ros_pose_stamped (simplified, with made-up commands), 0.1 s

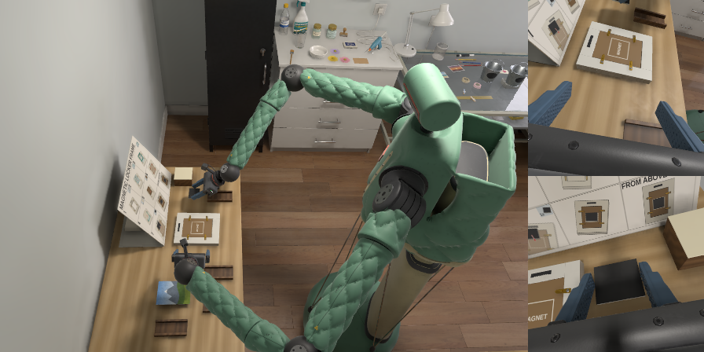R 898 87 84, 71 30 -64, 39 -92 0, 59. L 745 411 136, 29 -71 -64, -93 -37 0, 110. Camera 264 1205 1609, 18 -65 -74, -94 -34 7
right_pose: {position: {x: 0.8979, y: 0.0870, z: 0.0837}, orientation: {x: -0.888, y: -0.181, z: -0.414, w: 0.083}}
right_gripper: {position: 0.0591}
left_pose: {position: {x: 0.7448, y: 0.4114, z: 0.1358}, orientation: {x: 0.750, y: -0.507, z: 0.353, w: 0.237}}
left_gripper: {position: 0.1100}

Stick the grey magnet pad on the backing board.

right_pose: {position: {x: 0.8691, y: 0.1327, z: 0.0820}, orientation: {x: -0.888, y: -0.176, z: -0.417, w: 0.083}}
right_gripper: {position: 0.0492}
left_pose: {position: {x: 0.7448, y: 0.4114, z: 0.1359}, orientation: {x: 0.750, y: -0.507, z: 0.353, w: 0.237}}
